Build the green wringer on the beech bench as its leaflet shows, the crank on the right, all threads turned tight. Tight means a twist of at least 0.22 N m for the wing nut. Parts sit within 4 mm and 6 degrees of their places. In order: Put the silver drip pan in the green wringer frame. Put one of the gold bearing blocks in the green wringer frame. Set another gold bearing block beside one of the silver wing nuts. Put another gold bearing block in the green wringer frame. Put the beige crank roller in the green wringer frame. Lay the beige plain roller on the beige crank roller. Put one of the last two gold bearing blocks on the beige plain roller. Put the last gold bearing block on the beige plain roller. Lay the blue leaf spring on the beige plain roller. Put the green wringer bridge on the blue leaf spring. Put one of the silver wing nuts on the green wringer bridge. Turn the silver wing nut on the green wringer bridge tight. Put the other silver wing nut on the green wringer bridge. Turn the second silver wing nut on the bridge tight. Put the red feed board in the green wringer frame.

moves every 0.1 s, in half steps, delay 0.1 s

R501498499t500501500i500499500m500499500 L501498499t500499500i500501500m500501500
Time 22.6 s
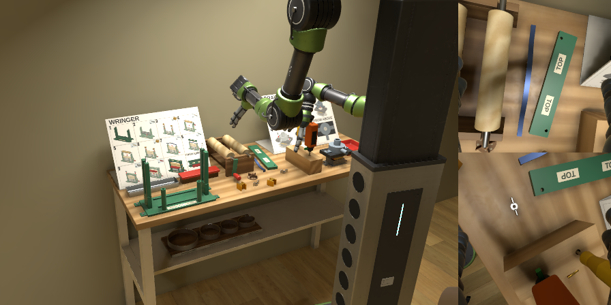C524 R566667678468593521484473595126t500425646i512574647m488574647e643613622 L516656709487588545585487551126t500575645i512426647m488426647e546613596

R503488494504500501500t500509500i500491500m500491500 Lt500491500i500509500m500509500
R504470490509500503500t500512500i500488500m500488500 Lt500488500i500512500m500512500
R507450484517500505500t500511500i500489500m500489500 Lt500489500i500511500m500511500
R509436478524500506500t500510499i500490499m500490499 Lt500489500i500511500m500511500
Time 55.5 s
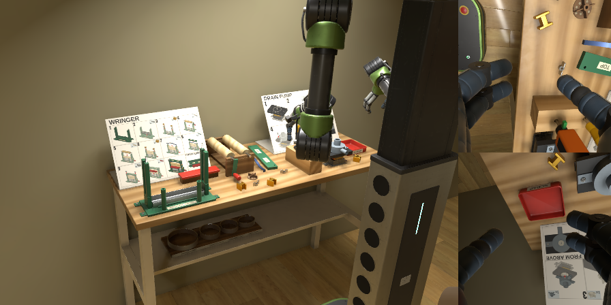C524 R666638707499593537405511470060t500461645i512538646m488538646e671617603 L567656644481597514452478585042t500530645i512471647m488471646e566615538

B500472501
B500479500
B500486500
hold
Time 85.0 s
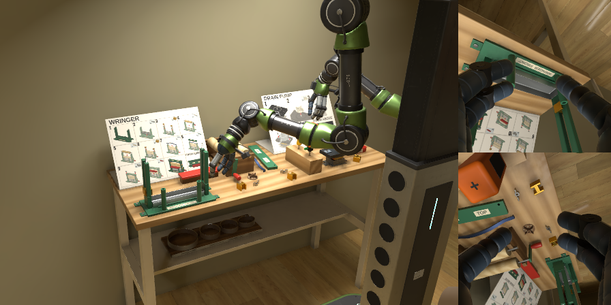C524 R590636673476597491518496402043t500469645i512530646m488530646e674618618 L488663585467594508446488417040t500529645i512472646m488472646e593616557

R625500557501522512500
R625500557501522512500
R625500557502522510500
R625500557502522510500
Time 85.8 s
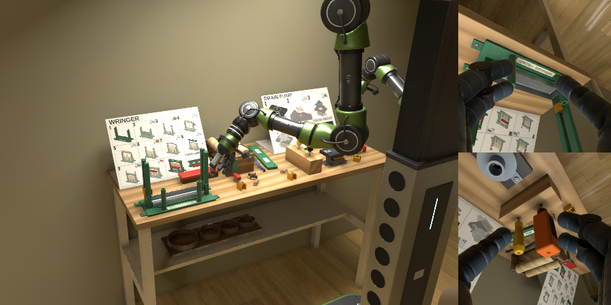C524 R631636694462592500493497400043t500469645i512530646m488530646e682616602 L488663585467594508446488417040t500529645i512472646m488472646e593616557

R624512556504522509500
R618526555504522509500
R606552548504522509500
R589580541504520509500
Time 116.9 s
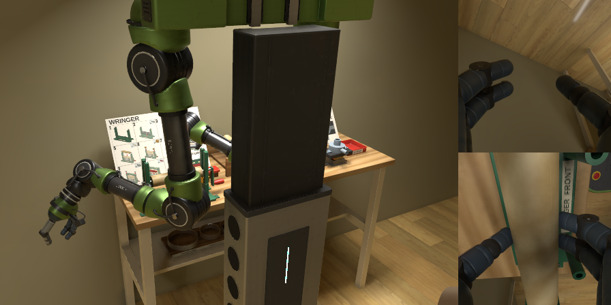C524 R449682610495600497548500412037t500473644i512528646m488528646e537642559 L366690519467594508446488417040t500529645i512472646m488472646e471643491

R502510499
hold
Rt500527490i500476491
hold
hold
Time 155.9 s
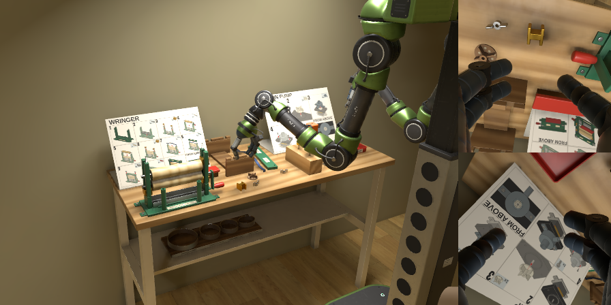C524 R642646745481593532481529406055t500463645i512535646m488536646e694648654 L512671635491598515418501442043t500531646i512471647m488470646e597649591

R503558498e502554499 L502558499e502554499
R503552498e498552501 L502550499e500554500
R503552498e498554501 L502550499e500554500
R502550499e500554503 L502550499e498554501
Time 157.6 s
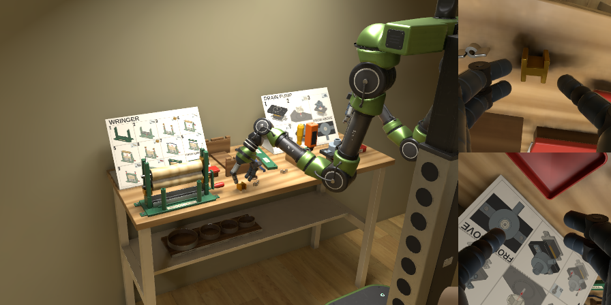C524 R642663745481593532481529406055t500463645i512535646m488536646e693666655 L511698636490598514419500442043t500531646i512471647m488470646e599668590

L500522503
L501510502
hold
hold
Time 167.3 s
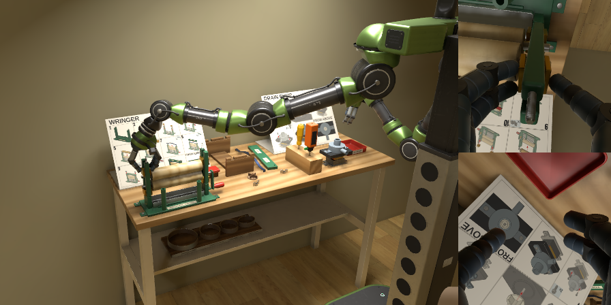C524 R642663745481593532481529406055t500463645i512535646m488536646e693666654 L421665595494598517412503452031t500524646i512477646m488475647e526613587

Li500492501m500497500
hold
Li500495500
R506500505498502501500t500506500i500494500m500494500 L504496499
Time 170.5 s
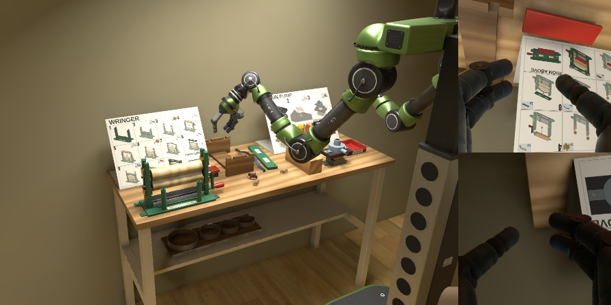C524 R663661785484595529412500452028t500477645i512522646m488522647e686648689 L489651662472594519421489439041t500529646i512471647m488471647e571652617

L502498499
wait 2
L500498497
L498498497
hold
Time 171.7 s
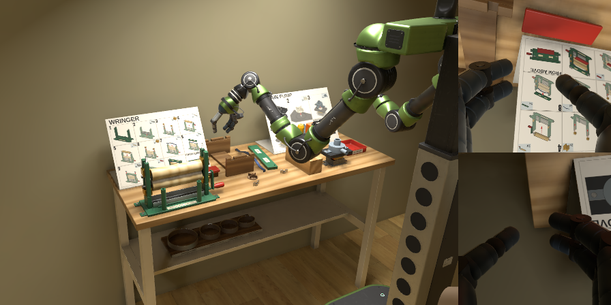C524 R663661785484595529412500452028t500477645i512522646m488522647e686648689 L488651662472594519421489439041t500529646i512471647m488471647e571652617

B500511500
B500518500
B500524500
B500530500
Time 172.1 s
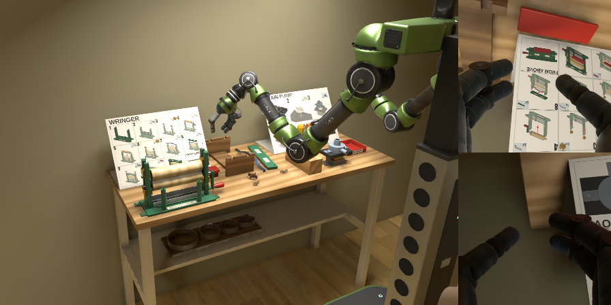C524 R659661783484595528412500452028t500477645i512522646m488522647e680648686 L484651660471594519421488439041t500529646i512471647m488471647e564652613

B500536500
B500542500
B500547500
B500552500
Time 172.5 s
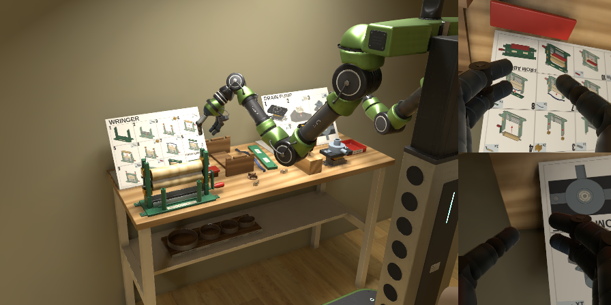C524 R645661775484595529412500452028t500477645i512522646m488522647e665648678 L469651652472594519421488439041t500529646i512471647m488471647e549652605

B500556499
B499560499
B499563500
B500566500
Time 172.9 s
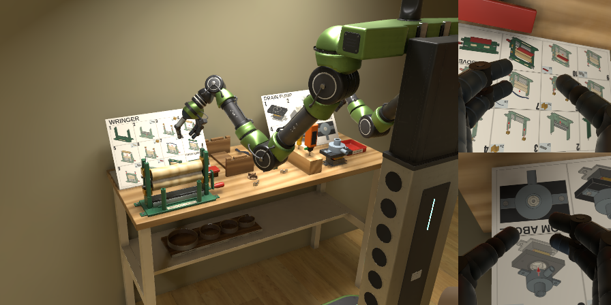C524 R623661763484595529412500452028t500477645i512522646m488522647e643648665 L448651640472594519421488439041t500529646i512471647m488471647e527652593

B500568500
B500570500
B500570500
B500570500
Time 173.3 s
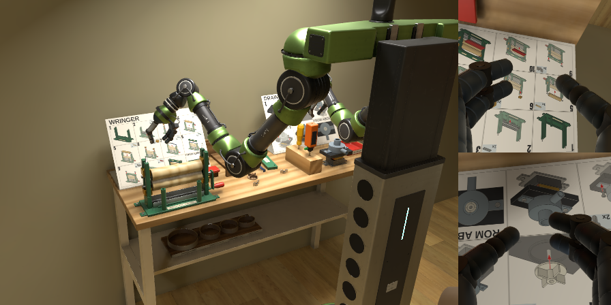C524 R597661749484595529412500452028t500477645i512522646m488522647e616648651 L422651626472594519421489439041t500529646i512471647m488471647e501652579

B500570500
B500569500
B499568500
B499565500
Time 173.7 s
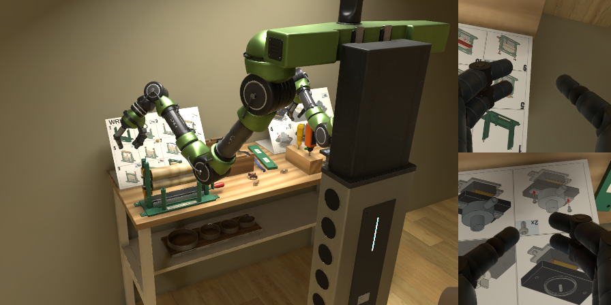C524 R571661734485595529412500452028t500477645i512522646m488522647e590648637 L395651612472594519421489439041t500529646i512471647m488471647e474652564

B500562499
B500559500
B500555500
B500551500
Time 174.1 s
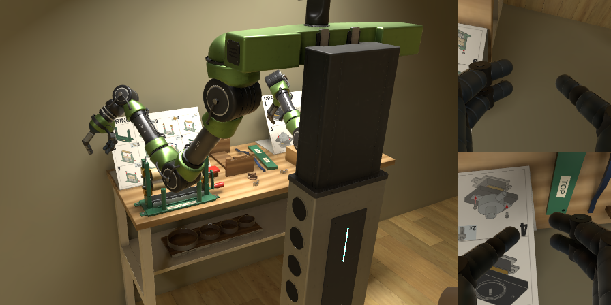C524 R547661721485595529412500452028t500477645i512522646m488522647e568648625 L372651599472594519421489439041t500529646i512471647m488471647e452652552

B500546500
B500540500
B500534500
B500529500
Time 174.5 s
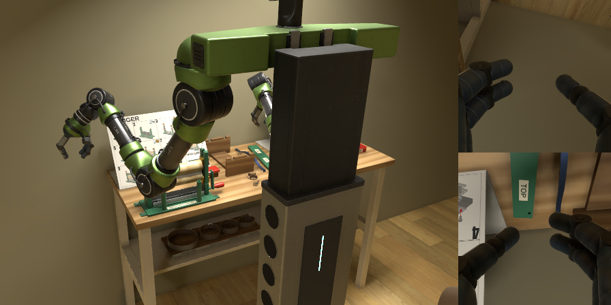C524 R531661712485595529412500452028t500477645i512522646m488522647e552648616 L355651590472594519421489439041t500529646i512471647m488471647e436652544

B500523500
B500516500
B500509500
hold
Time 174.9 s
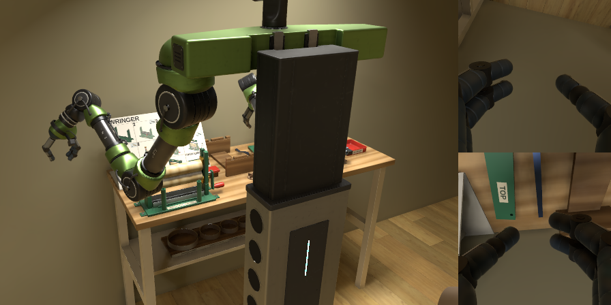C524 R523661708485595529412500452028t500477645i512522646m488522647e546648613 L347652586472594519421489439041t500529646i512471647m488471647e430652540

hold
hold
hold
hold
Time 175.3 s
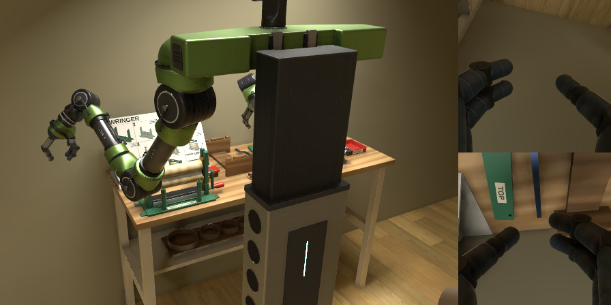C524 R523661708484595529412500453028t500477645i512522646m488522647e546648613 L348651586472594519421488440041t500529646i512471647m488471647e430652540

R498518497495500496500
R498542497488500494500
R496568498478500489500
R496582498472500485500
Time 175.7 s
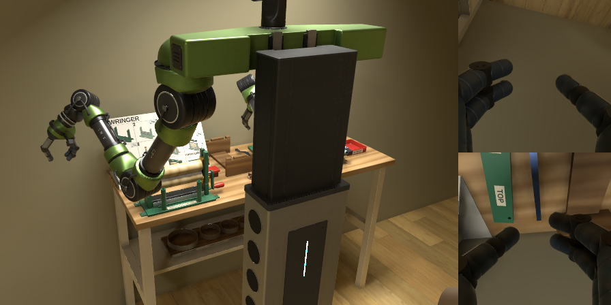C524 R523665708487596525412500452028t500477645i512522646m488522647e545647613 L347651586472594519421489439041t500529646i512471647m488471647e430652540

R494584499471500483500
R495580496475500486500
R496564498481500491500
R498548497
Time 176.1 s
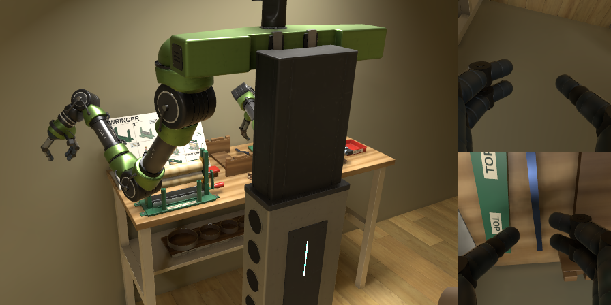C524 R522679708495599509412500453028t500477645i512522646m488522647e542643617 L347651586472594519421489440041t500529646i512471647m488471647e430652540

R500532497
R502522499
hold
hold
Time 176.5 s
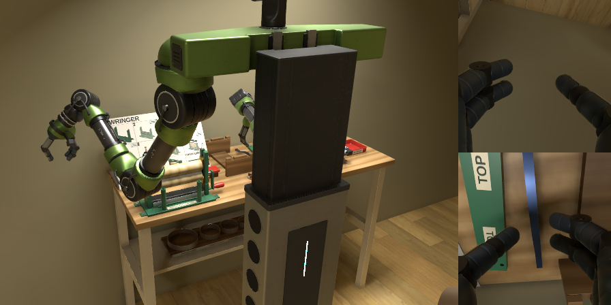C524 R521685707497600506412500452028t500477645i512522646m488522647e542643617 L347651586472594519421489440041t500529646i512471647m488471647e430652540

hold
hold
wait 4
R503508500
R503522500
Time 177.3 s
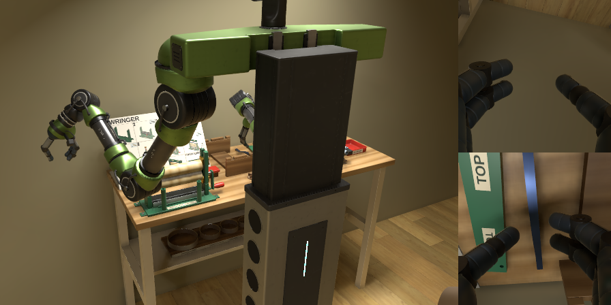C524 R521686708497600506412500452028t500477645i512522646m488522647e542643617 L347651586472594519421489440041t500529646i512471647m488471647e430652540

R503540500
R503552500499500498500
R501554502
R501550502
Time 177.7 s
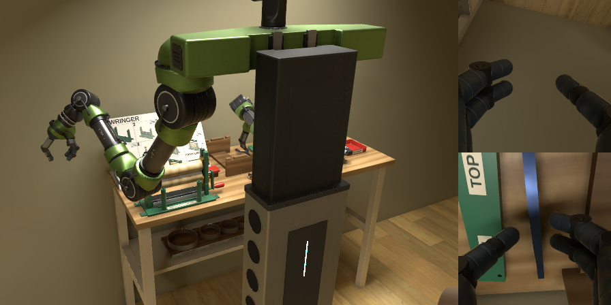C524 R522694708497600506412500452028t500477645i512522646m488522647e542643617 L347651586472594519421489440041t500529646i512471647m488471647e430652540

R500538500
R500526500
hold
hold
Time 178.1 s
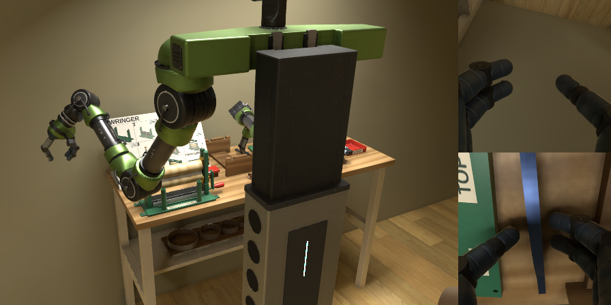C524 R521699709497600506412500453028t500477645i512522646m488522647e542642617 L347651586472594519421489440041t500529646i512471647m488471647e430652540

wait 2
Rt500504500i500495500m500495500
hold
Rt500504500m500495500
Rt500504500i500495500m500495500
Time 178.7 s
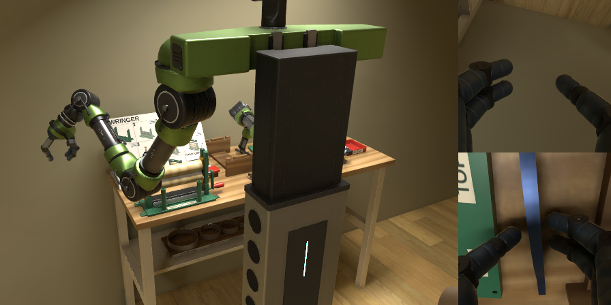C524 R521699709497600506412500452021t500480645i512518646m488518647e542642617 L347651586472594519421489440041t500529646i512471647m488471647e430652540

Rt500504500i500495500m500495500
Rt500504500i500495500m500495500
Rt500504500i500495500m500495500
Rt500504500i500495500m500495500
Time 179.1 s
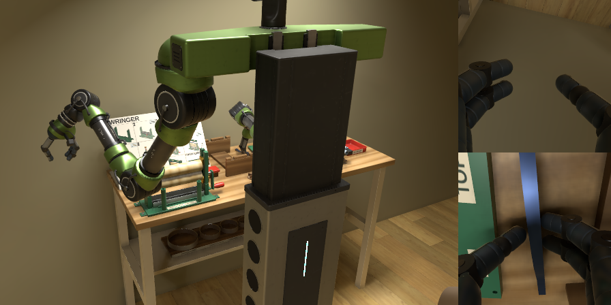C524 R521699709497600506412500452011t500484645i512513647m488513647e542642617 L347651586472594519421489440041t500529646i512471647m488471647e430652540

Rt500499500i500498500m500499500
Rt500503498i500497498m500497498
Rt500508496i500494497m500494497
Rt500512495i500493496m500492496
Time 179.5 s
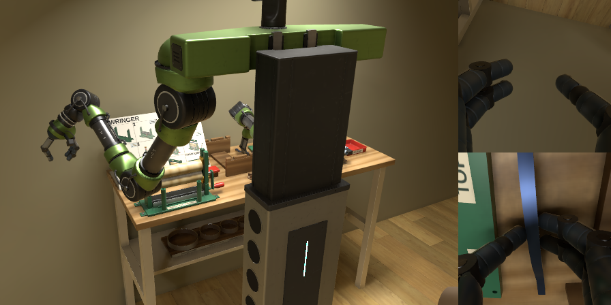C524 R521699709497600506412500452009t500485645i512511646m488511646e542642617 L347651586472594519421489440041t500529646i512471647m488471647e430652540

Ri500493497
hold
R500494497t500509497
R500484497501500502500i500492497
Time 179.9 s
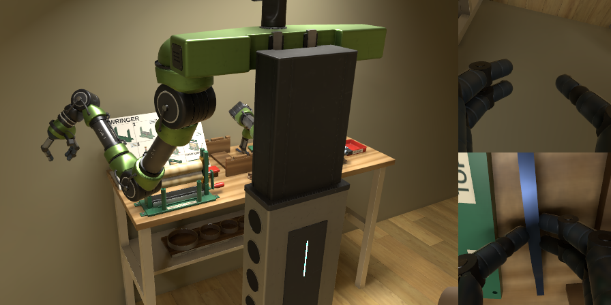C524 R521699709497600506412500452007t500487644i512511646m488511646e542643617 L347651586472594519421489440041t500529646i512471647m488471647e430652540

R500470497
R500452497
R502428496501496502500
R502404499501490502500
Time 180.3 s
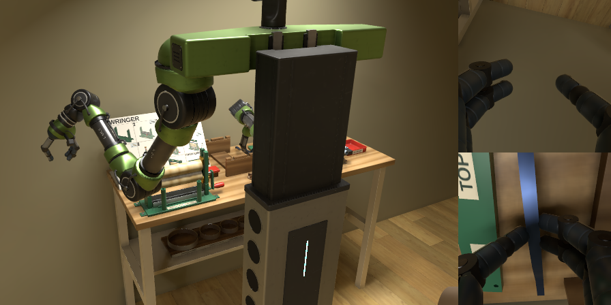C524 R521694708497600506412500452007t500487645i512511646m488511646e542643617 L347651586472594519421489440041t500529646i512471647m488471647e430652540

R503386498500482500500
R503374498500476500500
R502366496500472500500
R500362497500470500500
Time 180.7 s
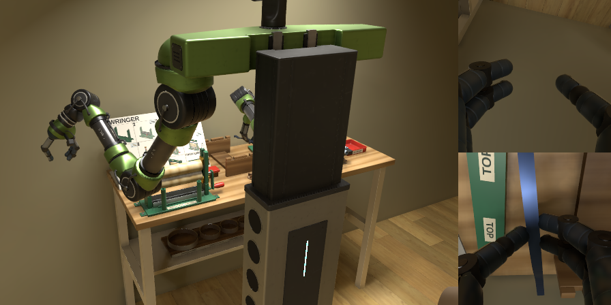C524 R521676708496600506418500443007t500487645i512511646m488511646e542642618 L347651586472594519421489440041t500529646i512471647m488471647e430652540

R499362496500468500500
R497364492499466498500
R488368479500464500500
R473380458500464500500
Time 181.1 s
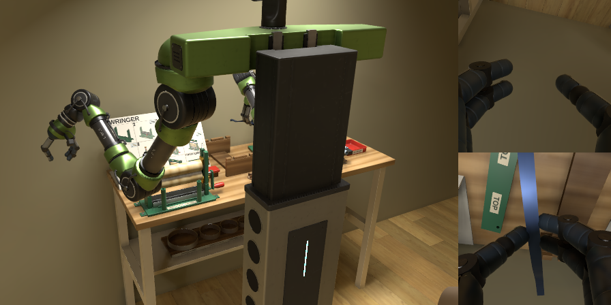C524 R521653708495600505430500429007t500487645i512511646m488511646e541637622 L347651586472594519421489440041t500529646i512471647m488471647e430652540

R455402436500462500500
R439430416500462500500
R428456401500462500500
R423478393499462498500
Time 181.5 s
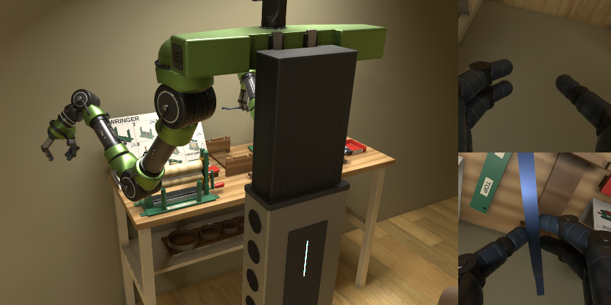C524 R513637697494600505447500415007t500487645i512511646m488511646e536638619 L347651586472594519421489440041t500529646i512471647m488471647e430652540

R422492391499460498500
R419498391500460500500
R420500390498460501500
R420500390498460501500
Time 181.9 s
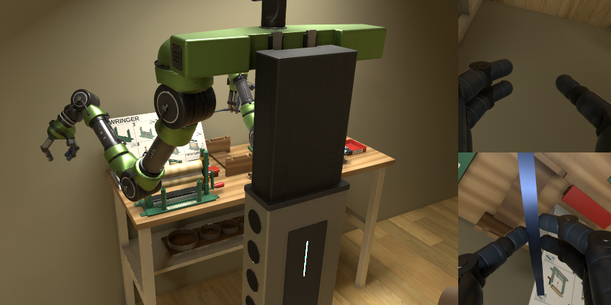C524 R499636679494600503467501405007t500487645i512511646m488511646e531643610 L347651586472594519421489439041t500529646i512471647m488471647e430652540

R422498391498460501500
R420500393500460500500
R420498393500460500500
R422500391500462500500
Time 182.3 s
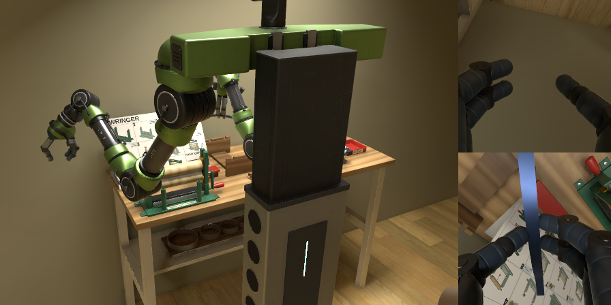C524 R486636661493600502490501400007t500487645i512511646m488511646e525647600 L347651586472594519421489439041t500529646i512471647m488471647e430652540

R420498390498462501500
R420498390497462500500
R422498391497464500500
R422498391500464500500
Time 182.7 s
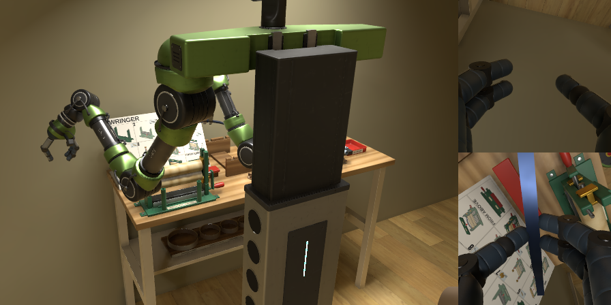C524 R472636643493600500513501401007t500487645i512511646m488511646e520648592 L347651586472594519421489439041t500529646i512471647m488471647e430652540

R422500391500466500500
R422500391498466501500
R423502393498470501500
R424506395498472501500
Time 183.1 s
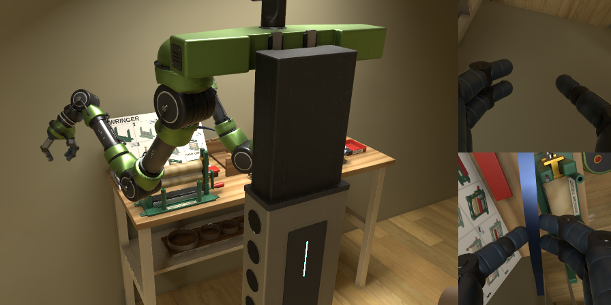C524 R458636624494600499532501405007t500487645i512511646m488511646e514648583 L347651586472594519421489439041t500529646i512471647m488471647e430652540

R435518411498474501500
R455536436498478501500
R476548463
R490548482501492502500
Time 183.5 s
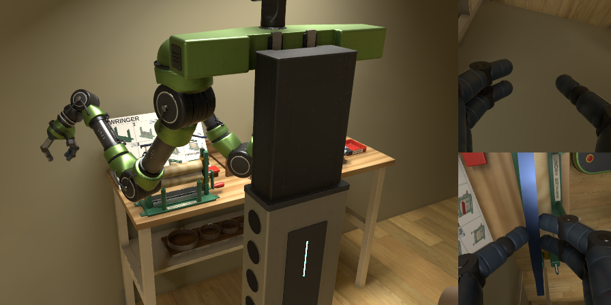C524 R448640610494600497545500411007t500487645i512511646m488511646e514649576 L347651586472594519421489439041t500529646i512471647m488471647e430652540

R498540494
R502528499
R503518498
hold
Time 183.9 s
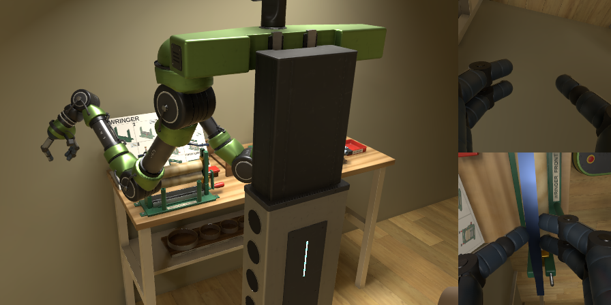C524 R447647609494600498547501412007t500487645i512511646m488511646e517652574 L347651586472594519421489440041t500529646i512471647m488471647e430652540

hold
hold
R506504501492500503500
R508510501486498505500
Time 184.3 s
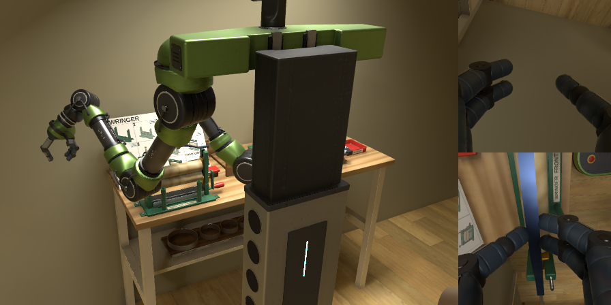C524 R447648609494600497547500412007t500487645i512511646m488511646e517653574 L347651586472594519421489439041t500529646i512471647m488471647e430652540

R508512501
R506512501
R504512499
R503512498
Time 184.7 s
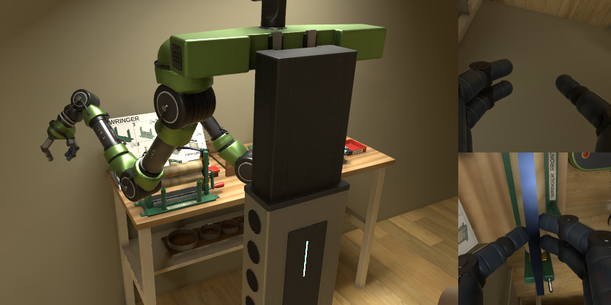C524 R447651609492599491548496412007t500487645i512511646m488511646e519653576 L347651586472594519421489440041t500529646i512471647m488471647e430652540

R503510498
R502508499
R503506500
hold
